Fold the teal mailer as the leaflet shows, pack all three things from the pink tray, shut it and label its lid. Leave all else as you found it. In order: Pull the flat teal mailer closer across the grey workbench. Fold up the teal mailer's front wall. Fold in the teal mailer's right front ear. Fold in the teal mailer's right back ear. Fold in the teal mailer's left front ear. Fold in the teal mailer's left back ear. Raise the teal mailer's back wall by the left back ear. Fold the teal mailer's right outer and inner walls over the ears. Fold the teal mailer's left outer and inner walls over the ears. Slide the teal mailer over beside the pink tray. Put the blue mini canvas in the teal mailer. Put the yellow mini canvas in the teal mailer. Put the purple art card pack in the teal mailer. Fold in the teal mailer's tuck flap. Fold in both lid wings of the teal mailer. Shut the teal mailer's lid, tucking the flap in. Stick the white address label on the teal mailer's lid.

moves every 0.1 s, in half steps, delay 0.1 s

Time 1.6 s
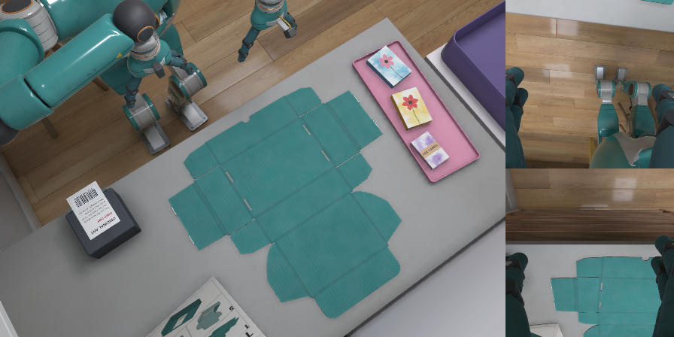C573 R452734371500600500581500559126t500425646i512574647m488574647e390688331 L512752410500600501420500441126t500575645i512426647m488426647e552706472

hold
B499502499
B495508497
B491516495
B487524493
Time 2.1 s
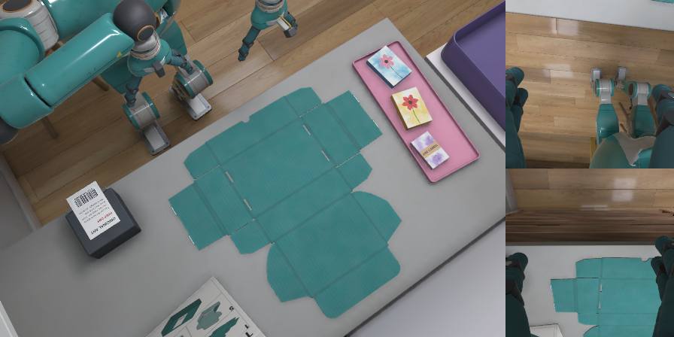C573 R452734372500600500581500558126t500425646i512574647m488574647e391688332 L512752411500600501419501441126t500575645i512426647m488426647e552706473

B484529491
B483531490
B483531490
B484529491
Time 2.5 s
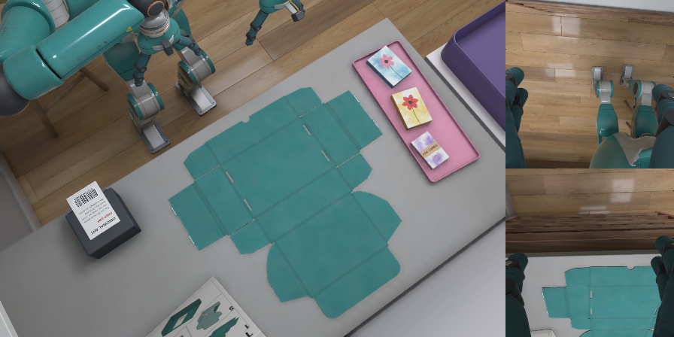C573 R456734385500600500583500556126t500425646i512574647m488574647e393688345 L517752422500600501418500443126t500575645i512426647m488426647e559706481

B487524492
B490518494
B494510496
hold
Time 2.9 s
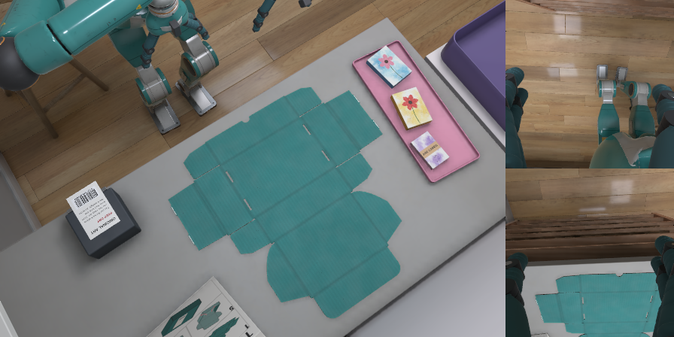C573 R460734394500600500584500554126t500425646i512574647m488574647e396688357 L521752430500600500416500445126t500575645i512426647m488426647e564706489

hold
hold
hold
hold
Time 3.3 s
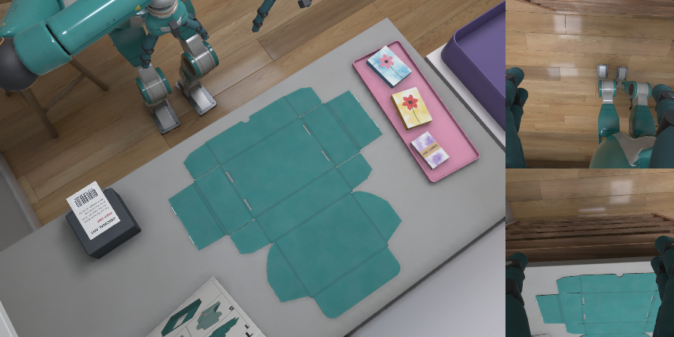C573 R459734394500600500584500554126t500425646i512574647m488574647e396688358 L521752430500600501416500445126t500575645i512426647m488426647e565706489

hold
hold
L518496452488500499500
L539490405476500496500
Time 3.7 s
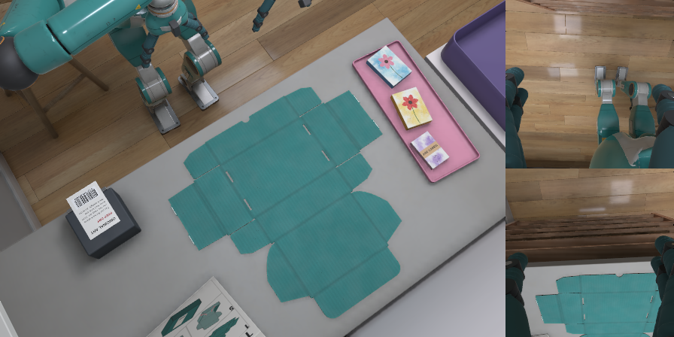C573 R459734394500600500584500554126t500425646i512574647m488574647e396688358 L522752429500600499416500445126t500575645i512426647m488426647e565706489

L546490386471500494500
L544490386471498492500e497506462
L544488388471498490500
L544486388473498490500
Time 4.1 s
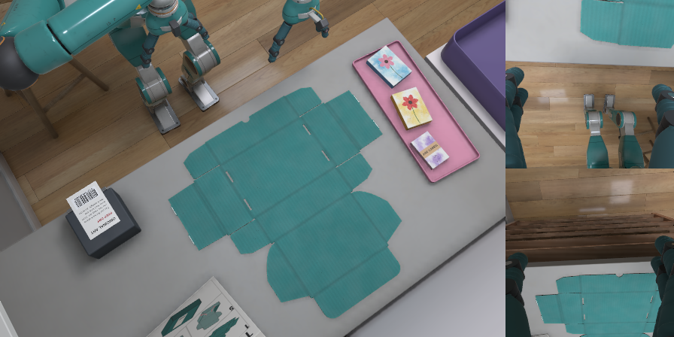C573 R459734394500600500584500554126t500425646i512574647m488574647e396688358 L531750404505598479416492446126t500575645i512426647m488426647e564708481

L544490386475498488500
L543490384477498486500
L543490384479496484500
L544490386481496483500e475500434
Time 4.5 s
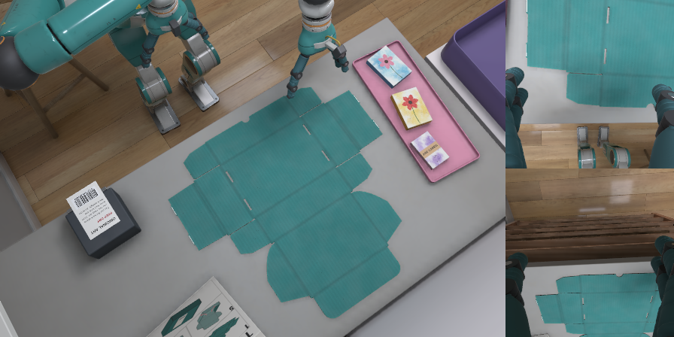C573 R459734394500600500584500554126t500425646i512574647m488574647e396688358 L541747379514592463416491446126t500575645i512426647m488426647e562710469

L542490387483496481500
L540488393483496481500
L525494432489498487500
hold
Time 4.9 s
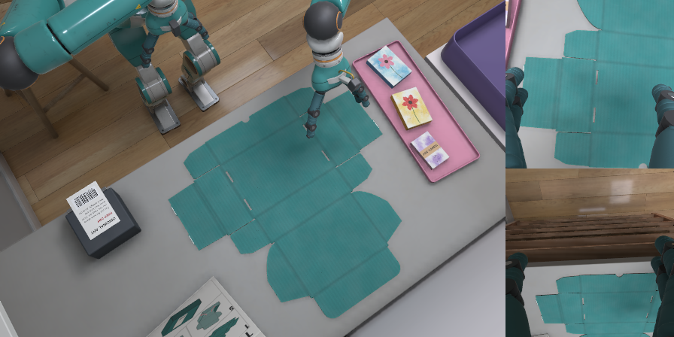C573 R459734394500600500584500554126t500425646i512574647m488574647e396688358 L550745355525585453417494445126t500575645i512426647m488426647e556711454

hold
hold
hold
R502500498 L500500498
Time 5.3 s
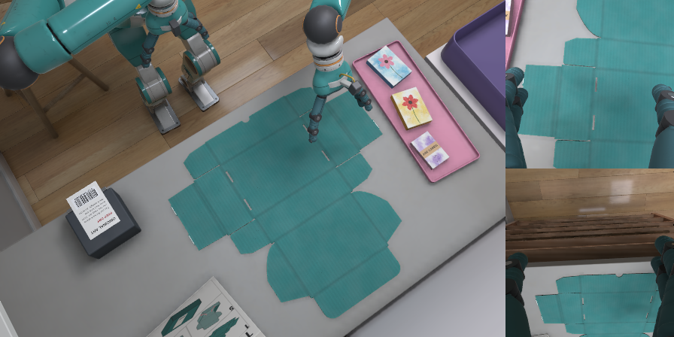C573 R459734394500600500584500554126t500425646i512574647m488574647e396688358 L551745355527584452417495445126t500575645i512426647m488426647e555711453

R506502496500502498500
R512504493498502494500
R519506489497504490500
R525506486497506488500
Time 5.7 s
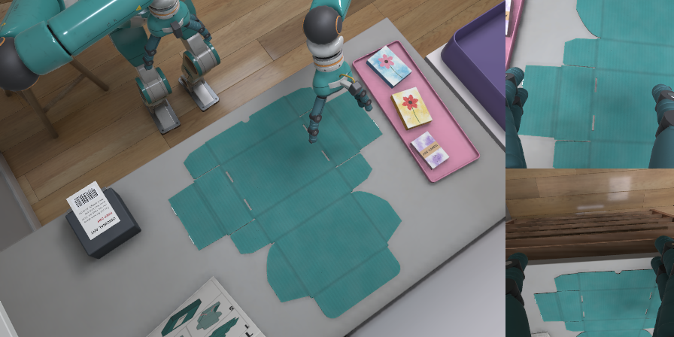C573 R461734393503600499585498553126t500425646i512574647m488574647e396689358 L551745354527584452417495445126t500575645i512426647m488426647e555711453

R531508482497506486500
R536508477495508482500
R542508471495508480500
R548508468494508476500e501522490
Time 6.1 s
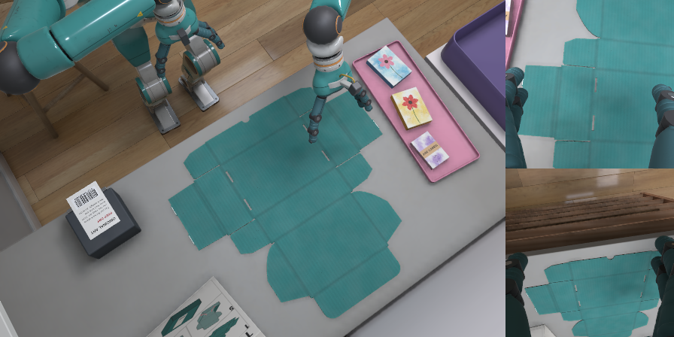C573 R469736388515599495587489549126t500425646i512574647m488574647e396690357 L551745354527584452417495445126t500575645i512426647m488426647e555711453

R553506464492510475500e501522490
R555504460490510471500e499522490
R559502455490510469500e497522490
R561498451489510467500e497524490
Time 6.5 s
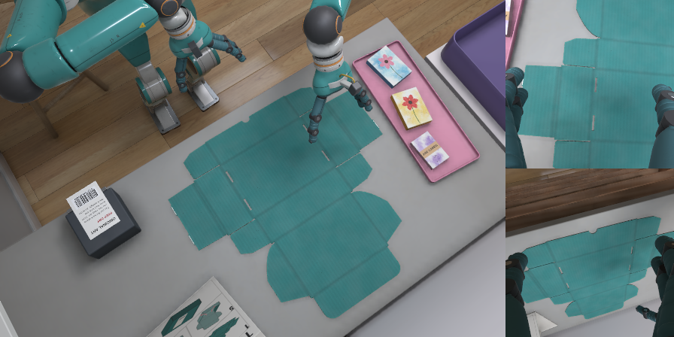C573 R481737380533593488586475544126t500425646i512574647m488574647e396695355 L551745354527584452417495445126t500575645i512426647m488426647e555711453

R562496447489510465500e499528490
R562490445487510463500e497532488
R560486443487508463500
R558484443485506461500
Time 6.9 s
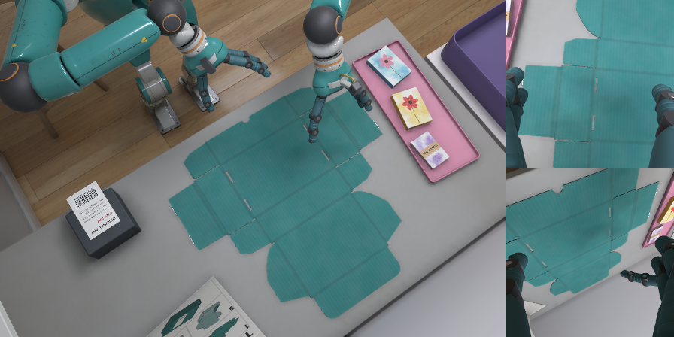C573 R495735368555580477580456540126t500425646i512574647m488574647e396701352 L551745354527584452417495445126t500575645i512426647m488426647e555711453

R556480444483504459500
R552476446483502459500
R546470446481502459500
R540470451479500459500
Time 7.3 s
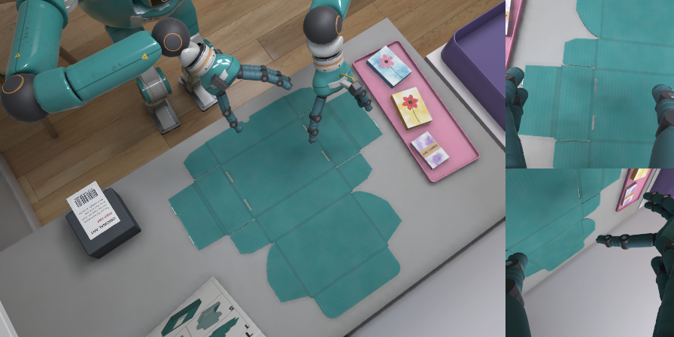C573 R508730355575557467566439545126t500425646i512574647m488574647e395708350 L551745354527584452417495445126t500575645i512426647m488426647e555711453

R535470457477496462500
R529470464475494464500
R524470470471490464500
R521472480469486466500
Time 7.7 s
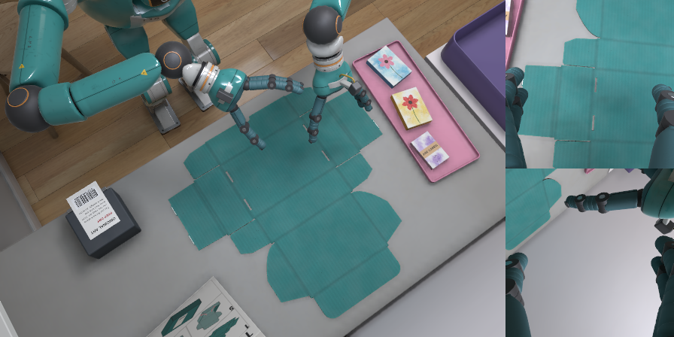C573 R516722346589527462546433558126t500425646i512574647m488574647e393716349 L551745354527584452417495445126t500575645i512426647m488426647e555711453

R517468489467482466500
R514462499463478465500
R508454499457476463500e494578500
R493448490453480465500e492588505
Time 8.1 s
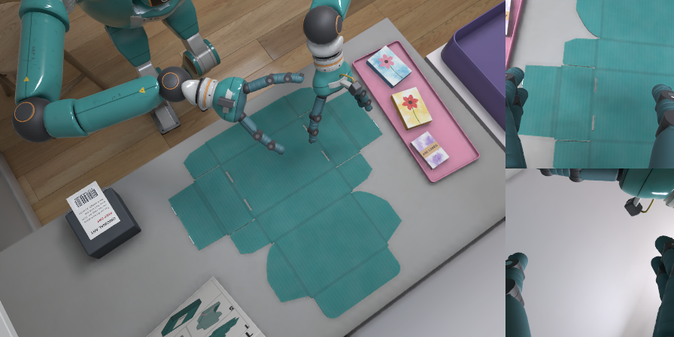C573 R520714345596495474518443580126t500425646i512574647m488574647e391728348 L551745354527584452417495445126t500575645i512426647m488426647e555711453

R470446476441488468500e489592511
R448448470422498472500e475576512
R440458476404508481500
R454472499395510494500
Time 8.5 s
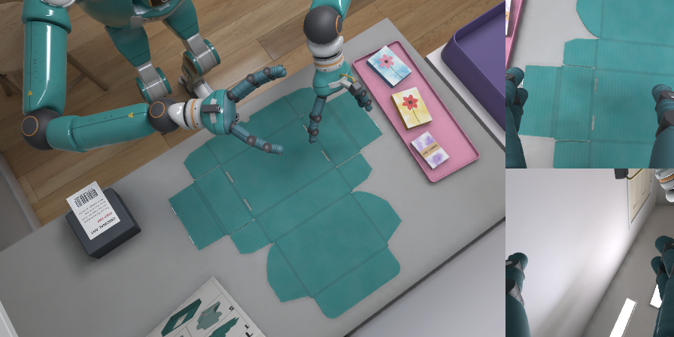C573 R512702341594466492504488599126t500425646i512574647m488574647e388745349 L551745354527584452417495445126t500575645i512426647m488426647e555711453

R480490526394504504500
R505518544395498512500
R524544552399490520500e520482497
R536566551406484529500e532474496
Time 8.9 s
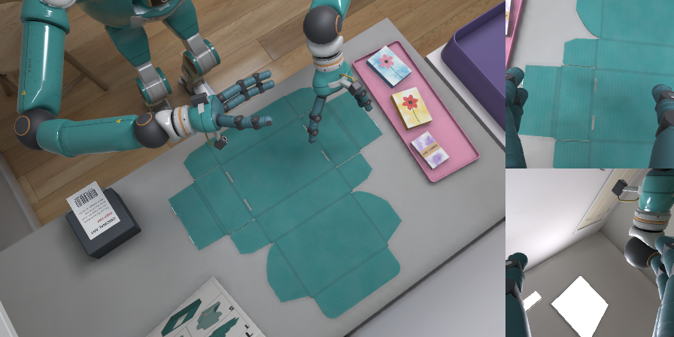C573 R509703348595474518503564577126t500425646i512574647m488574647e384745349 L551745354527584452417495445126t500575645i512426647m488426647e555711453

R535582541412484535500e536462493
R528590526417484538500e534458493
R516592505421486540500e534458495
R507588485425488542500e532456498
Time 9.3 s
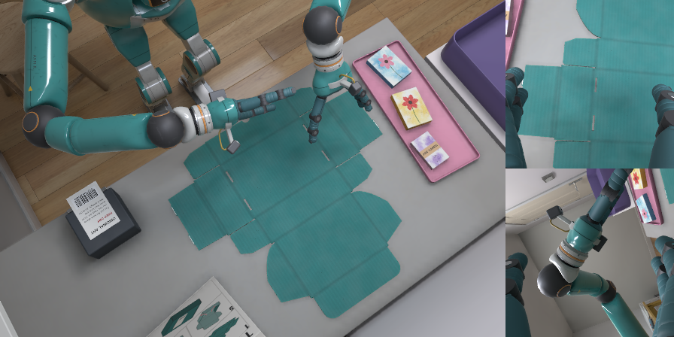C573 R516722355593517533475595521126t500425646i512574647m488574647e391739348 L551745354527584452417495445126t500575645i512426647m488426647e555711453

R496578468433490543500e530456500
R485570455437492543500e528458500
R478560448441494543500e524464502
R472548442447496542500e524466502
